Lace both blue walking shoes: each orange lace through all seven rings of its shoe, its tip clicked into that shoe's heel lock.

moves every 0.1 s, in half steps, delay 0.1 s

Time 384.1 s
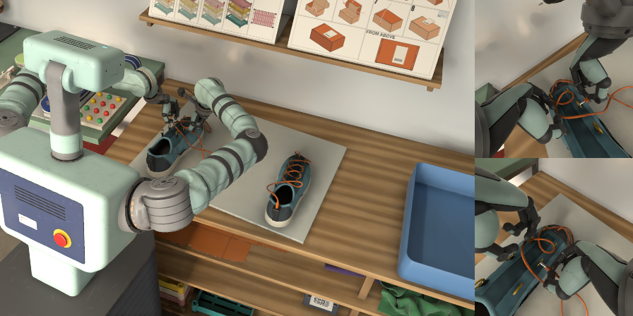C544 R474762545454581464530552580000t515531590i516545592m506538553e518709473 L461758552519594471460481411006t514474590i515447592m505463562e368702540

R492496502496500501500 L516498490
R494496499 L510498492500500502500
hold
R500496498500500500500
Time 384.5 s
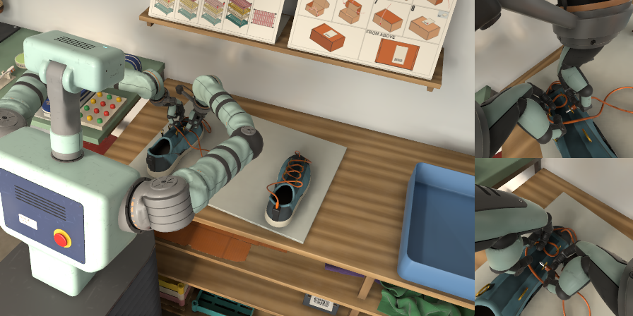C544 R472762546453579462529555578000t515531590i516545592m506538553e516709475 L464758551517595473460481410006t514474590i515447592m505463562e373702540

hold
hold
R499498496
hold
L502498498
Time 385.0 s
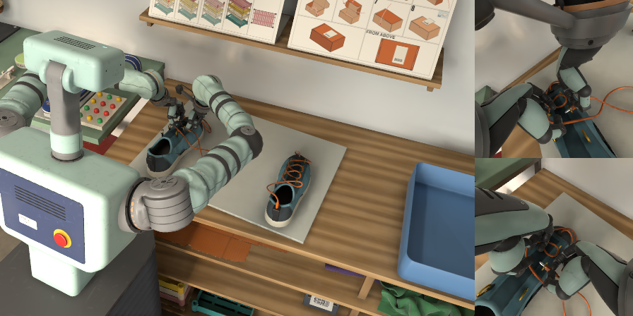C544 R472762546453579461529555578000t515531590i516545592m506538553e515709475 L464758551517595473460481410006t514474590i515447592m505463562e373702540

R498496498498500498500 L503500495
R498494498495500497500 L505504493
R494494499496500499500 L506506490
R492496500 L506508490
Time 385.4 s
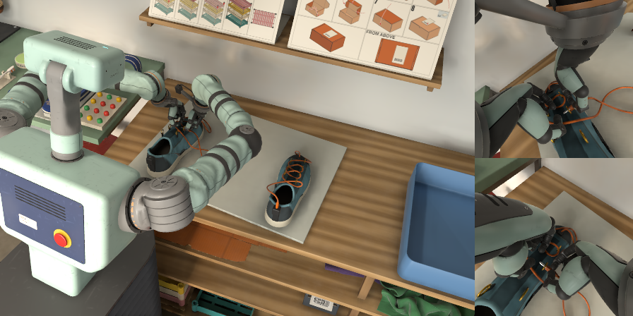C544 R472761546454579460530556577000t515531590i516545592m506538553e514708476 L465759550517595473460481410006t514474590i515447592m505463562e374702540

R494496499498500502500 L505506493
R494496499 L503502493
R496496499498500500500 L501500496
Rt503515491
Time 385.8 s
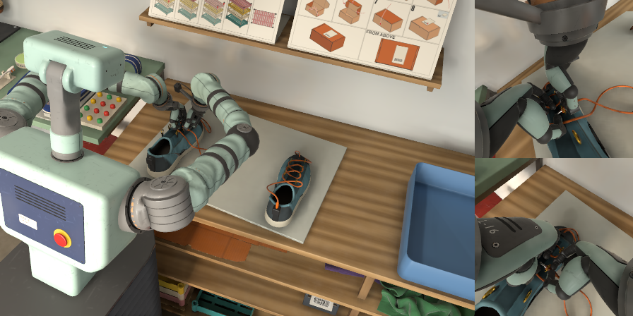C544 R471761546453578459529558576000t515531590i516545592m506538553e513708477 L466761549517595473460481410006t514474590i515447592m505463562e375703540

Rt502511494i502490493
Rt502507497i501493496m500500499
hold
hold
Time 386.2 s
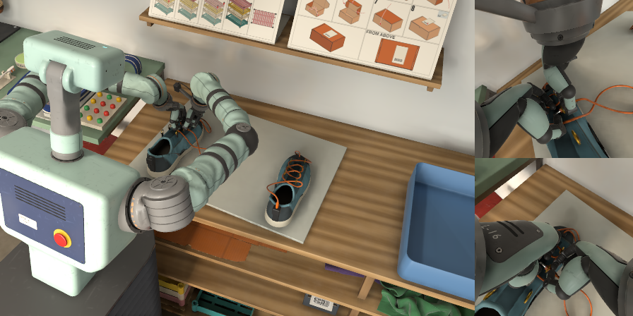C544 R471761546453578458529559576000t515531591i516545592m506538553e512708477 L466761549517595473460481410006t514474590i515447592m505463562e375704540

Rt501507496 Lt500496500i500505500
hold
Lt500496500i501506500
Lt500497500i501506500
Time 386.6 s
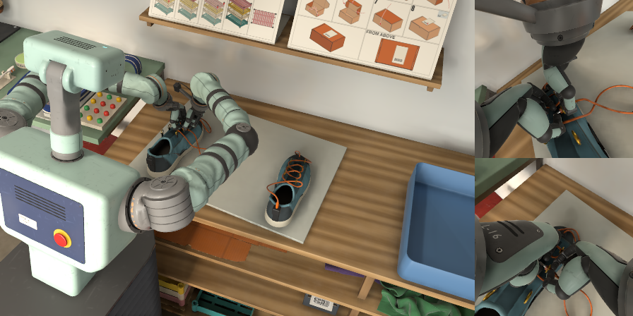C544 R471761546453578458529559576000t516531591i516545592m506538552e512708477 L466761549517595473460481410002t514471590i515451592m505463562e375704540

Lt500497500i501506499
Lt500497500i501505499
Lt500496500i501505499
Lt500499499i500502499
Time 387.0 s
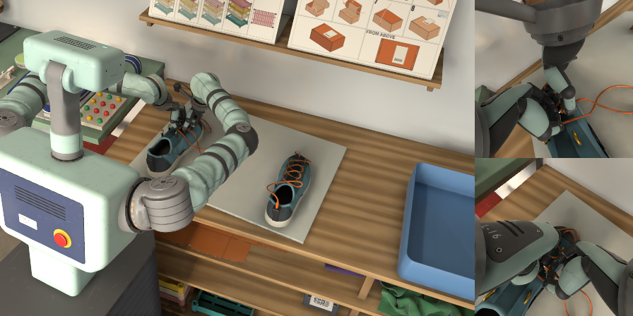C544 R471761546453578458529559576000t516531591i516545592m506538552e512708477 L466761549517595473460481410000t515468591i516457592m505463562e375704540

Lt501495497i501505496m500500498
Lt501494496i501507495m500500497
Lt501493496
Li501508495m500500497
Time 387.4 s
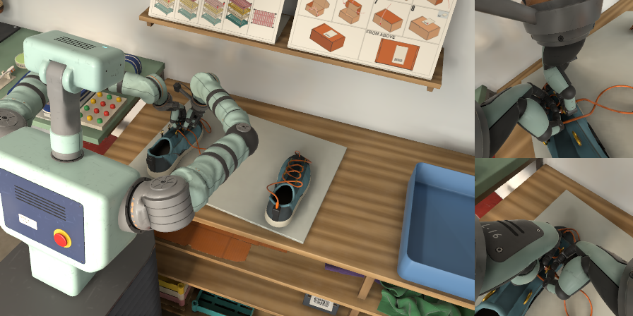C544 R471761546453578458529559576000t516531591i516545592m506538552e512708477 L466761549517595473460481410000t515468591i517457592m505463561e375704540

Lt501492496
Lt501494497i501507496m500500497
Lt501496498i501505497
Lm500500497
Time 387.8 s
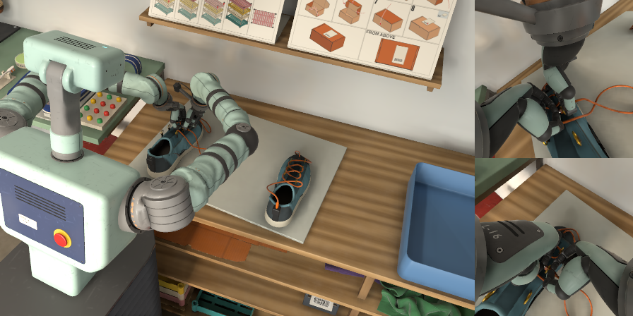C544 R471761546453578458529559576000t516531591i516545592m506538552e512708477 L466761549517595473460481410000t515468591i517457592m505463557e375704540

Lt500495497
hold
Lm500499499
Lt501495498m500499499
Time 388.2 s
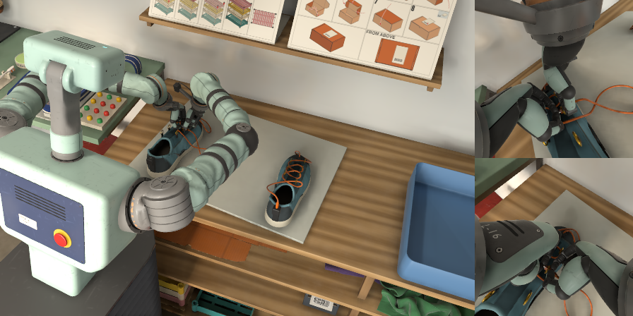C544 R471761546453578458529559576000t516530591i516545592m506538552e512708477 L466761549517595473460481410000t515468591i516457592m505462554e375704540

hold
hold
hold
hold
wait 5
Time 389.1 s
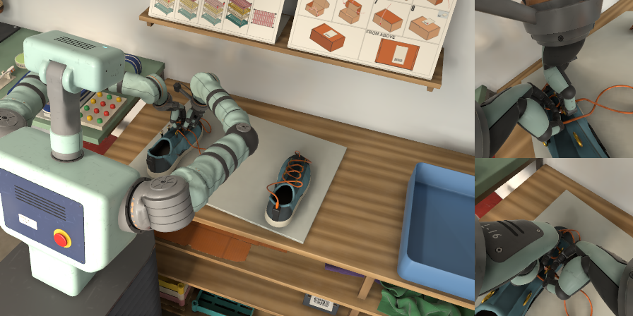C544 R471761546453578458529559576000t516530591i516545592m506538552e512708477 L466761549517595473460481410000t515468591i516457592m505462554e375704540

hold
hold
Rt499507496m500500501
hold
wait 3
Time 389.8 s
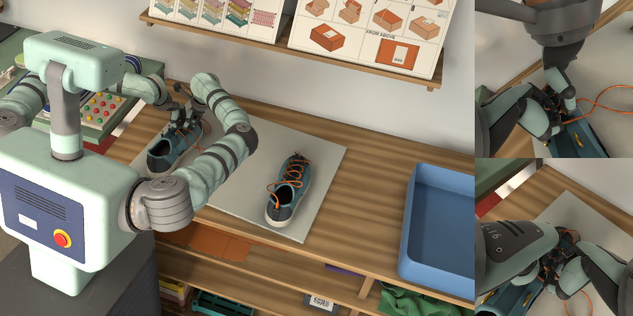C544 R471761546453578458529559576000t515531591i516545592m506538553e512708477 L466761549517595473460481410000t515468591i516457592m505462554e375704540

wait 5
Lt501492496i502507495
Rt500506497i501495497 Lt501490495i502509494
Rt500502499i500498499 Lm500500499
Rt500499500i500501500
Rt500498500 Lt501492496i502508495
Rt500497500i500502500
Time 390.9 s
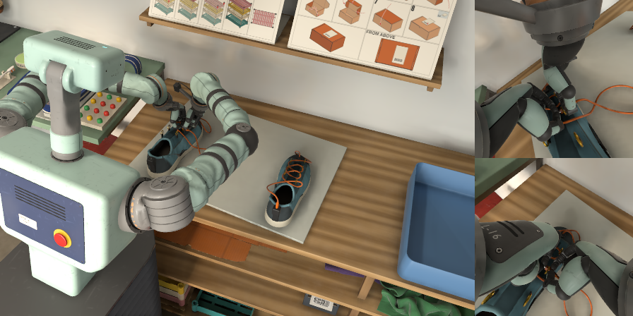C544 R471761546453578458529559576000t515530591i516546592m506538553e512708477 L466761549517595473460481410000t515468591i516457592m506462553e375704540

Rt500497500i500503500
Rt500496500i499504500
Rt500498500i499505500m500499503
Rm500499504
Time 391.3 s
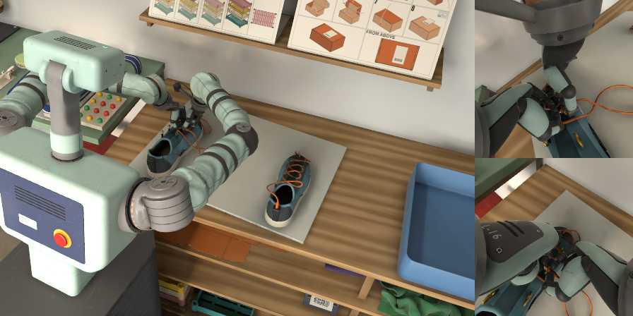C544 R471761546453578458529559576005t515526591i515550592m506538553e512708477 L466761549517595473460481410000t515468591i516457592m506462553e375704540

Rm500500505
Rm500500505
Rt500501500m500500505
Rm500499504
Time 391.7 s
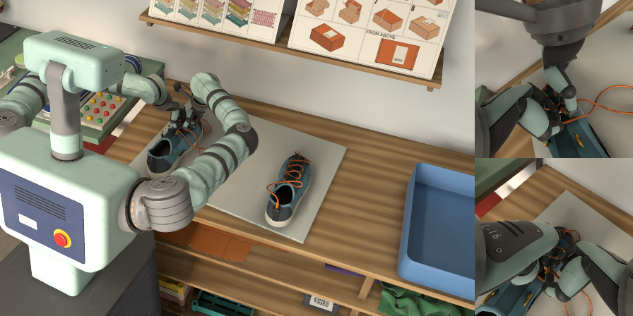C544 R471761546453578458529559576006t515526591i515552592m506537559e512708477 L466761549517595473460481410000t515468591i516457592m506462553e375704540

Rm499500502 L498496498
R502498498500500502500 L496496499502502502500
R503496497503500503500m500500501 L494496499505502503500
R503496495503500505500 L492494502509500502500
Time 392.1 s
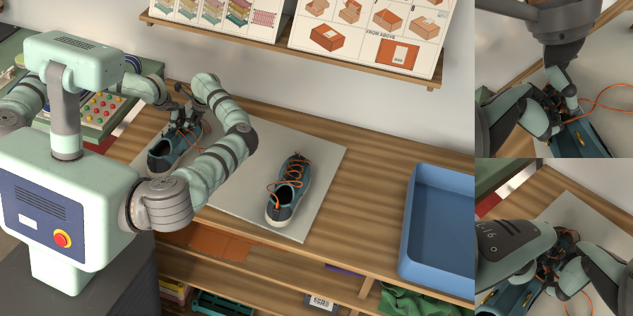C544 R471761546452577458529559576005t515527591i515553592m505537562e513708477 L466761549516595473460482410000t515468591i516457592m506462553e375703540

R505496495505500511500 L492492502515500505500
R509494496507500515500 L492492500521502510500
R509494496508500517500 L494492499522504514500
R509494496508500517500 L496490499519504512500
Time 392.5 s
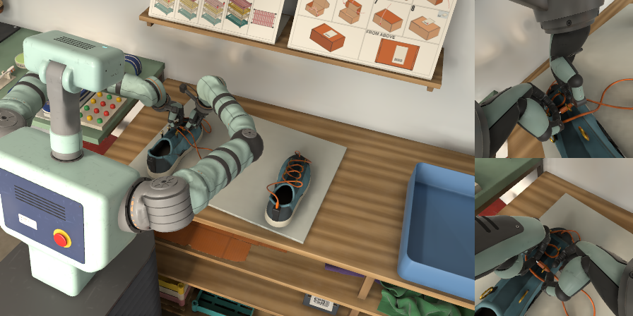C544 R472761546446575462523557578005t515527591i515553592m506537562e516711474 L464760550510598485459491409000t515468591i516457592m506462553e375702540

R509494496508500517500 L498490498517502513500
R508494498508500519500 L498490498519502512500
R514492497509500521500 L498490498522504514500
R516490496509500521500 L498490498520506516500
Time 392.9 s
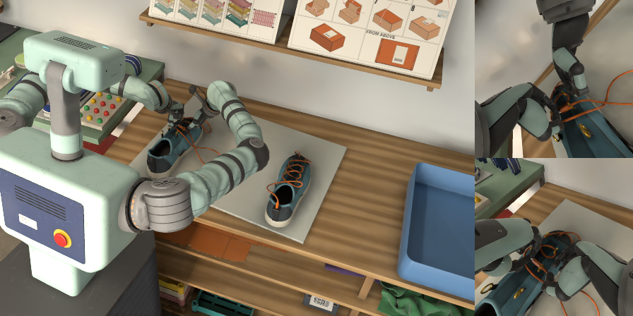C544 R474760546436569466516555582005t515527591i515553592m506537562e520714470 L463759551501600500458500409000t515468591i516457592m506462553e379699539

R510492498507500513500 L499492496513504511500
R503496497503500505500
L498498498
hold
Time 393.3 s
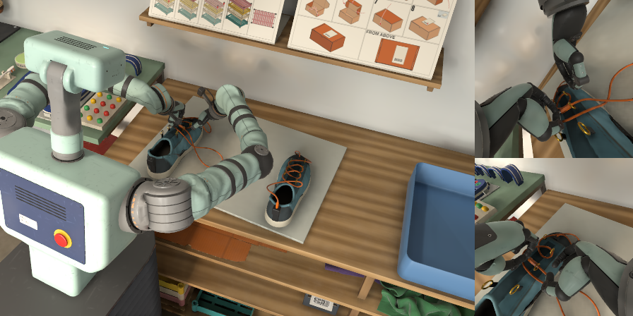C544 R476759546430565469511553584005t515527591i515553592m506537562e522718467 L463758551494600508455505411000t515468591i516457592m506462553e382697539

hold
hold
R488494501507508496500
R476492503517518492500
R472492504520520489500
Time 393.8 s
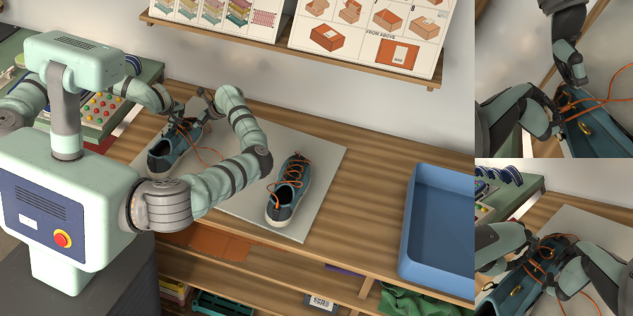C544 R475759546430566472514551585005t515527591i515553592m506537562e523718467 L463758551494600508455504411000t515468591i516457592m506462553e382697539

R470492505519518492500
R476496503513512495500
R482502500506506499500
R485504499502504500500
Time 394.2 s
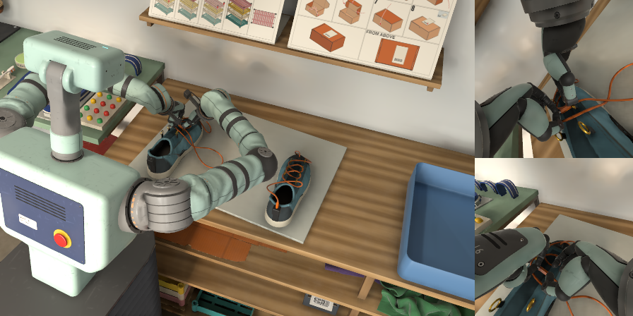C544 R470758548432573490528538588005t515527591i515553592m506537562e525717464 L463758551495600508455504411000t515468591i516457592m506462553e382697539

R487506499
R489506496
R489506496
hold
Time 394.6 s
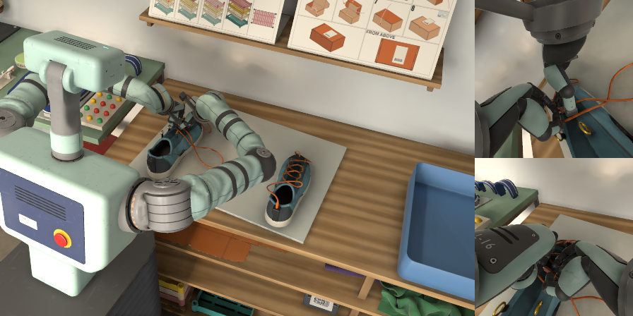C544 R467760548432573492529538588005t515527591i515553592m506537562e524718465 L463758551495600508455504411000t515468591i516457592m506462553e382697539

hold
Rt500502500i501496500
Rt500504500i501494500
hold
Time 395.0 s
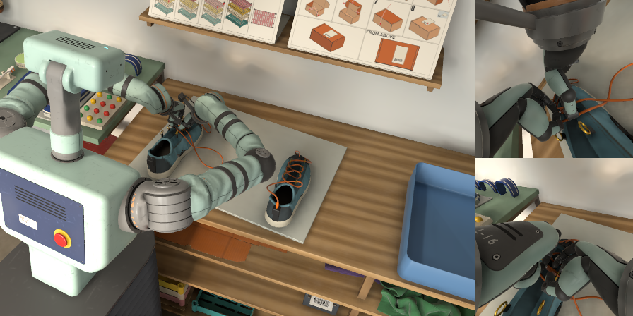C544 R466761548432573492529538588004t515527591i515552592m506537562e524719465 L463758551495600508455504411000t515468591i516457592m506462553e382697539

Rt499503500i500494500
Rt500499499i500499499
Rt500502498i501496497m500500499
Rt501505496i502494495m500500497
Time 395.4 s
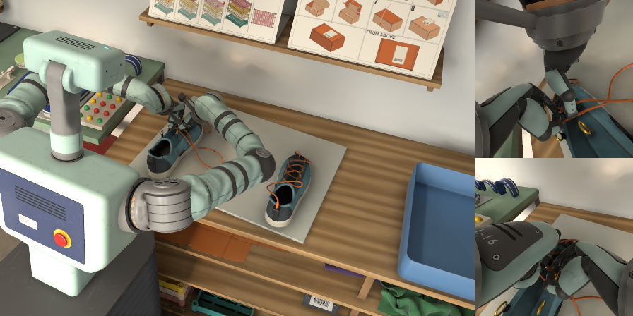C544 R466761548432573492529538588000t515529591i515547593m506537562e524719465 L463758551495600508455504411000t515468591i516457592m506462553e382697539

Rt500507496i501493496
Rt500504498i500496498m500500497
Rt500505498i500495498m500500497
hold
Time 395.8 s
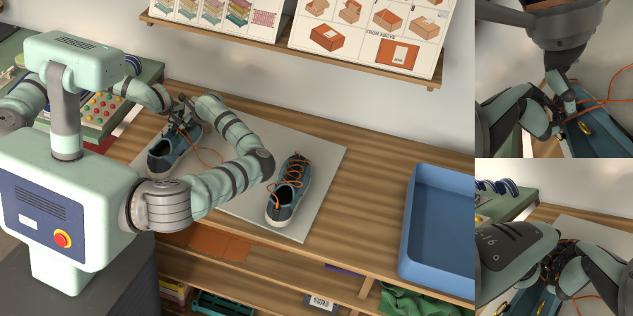C544 R466761548432573492529538588000t515530589i516546591m506537559e524719465 L463758551495600508455504411000t515468591i516457592m506462553e382697539

Rt501506497i501494497m500500497
hold
Rt501508496i501492496m500500497 Lt501494497i502506496
Rt501509496m500501499 Lt500498499i500502499
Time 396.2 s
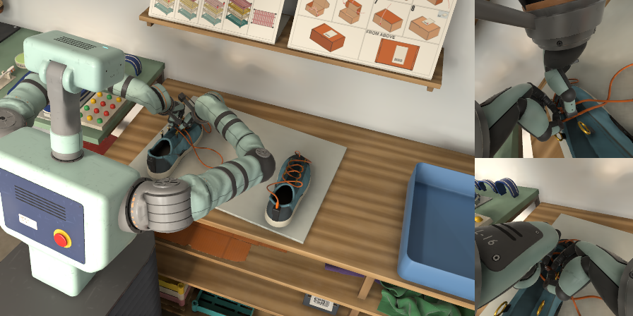C544 R466761548432573492529538588000t515530590i516545591m506537556e524719465 L463758551495600508455504411000t515468591i516457592m506462553e382697539

Lt500501500i499500500
R498496498t501510495i502491495m500500501 Lt500502500i497498501
Rt501511495i502490494 Lt500502500i498497500
Rt501511494i502489493 Lt500504500i499494500m500500501
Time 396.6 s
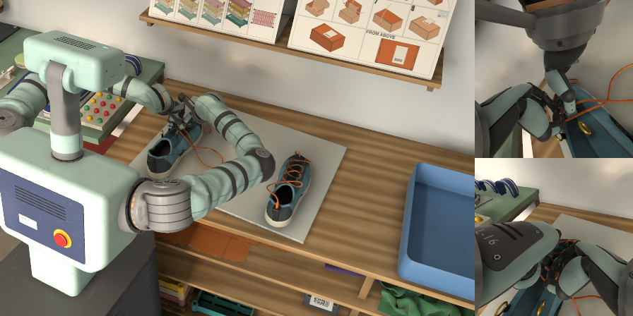C544 R466761548432573492529538588000t515531590i516545592m506537555e524719465 L463758551495600508455504411000t514469591i516457593m505462553e382697539

Lt500506500i499491499m500501505
Rt502512494i502487492 Lt500504499i499493499m500501506
Lt500501500m500500505
Rt502513493i502487491 Lm500500505
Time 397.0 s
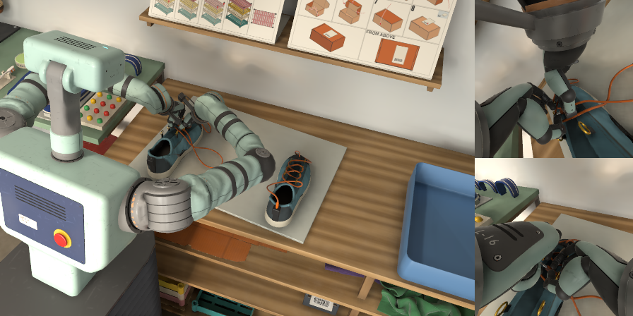C544 R466761548432573492529538588000t515531590i516545592m506537556e524719465 L463758551495600508455504411006t514474590i515448592m506463558e382697539

L498496498
Rt502515491i503486489m500500499 L496490499m500500502
L494484499m500500501
R496494499 L488480501
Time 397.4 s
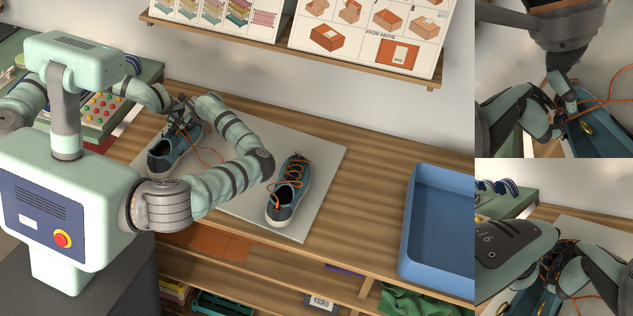C544 R466761548432573492529538588000t515531590i516545592m506537555e524719465 L462757551495600508455504411006t514474591i515447592m506463561e382697539

R492492500t502516490i503484488 L482476502
R484486502 L475474506
R480482504t503517489i504483487 L469472509
R483482506 L472472510
